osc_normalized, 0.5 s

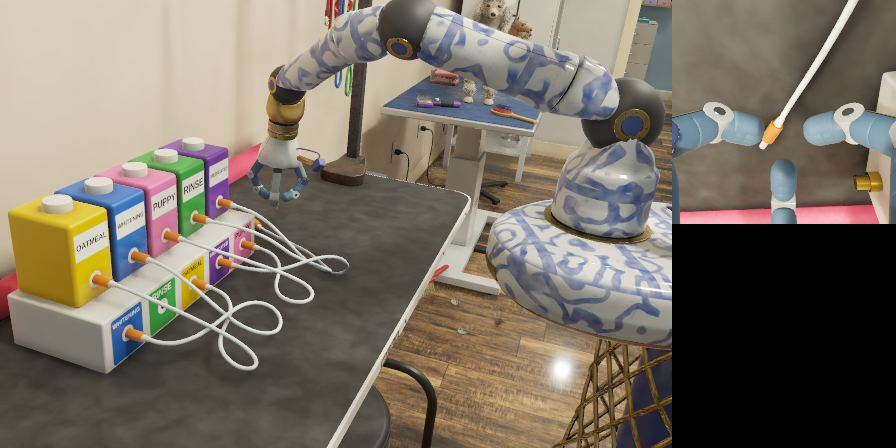R 576 -333 78, 8 -9 -99, 88 48 2, 30, tips 0 -23 133, 20 11 133, -20 11 133. Base. Camera 529 910 582, -6 -91 -40, -100 4 7

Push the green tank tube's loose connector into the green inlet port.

[0.001, 0.001, -0.167, 0.000, 0.000, 0.000, 0.58, 0.000, 0.000, 0.000, 0.000, 0.000, 0.000, 0.000, 0.000, 0.000, 0.000, 0.000, 0.000]
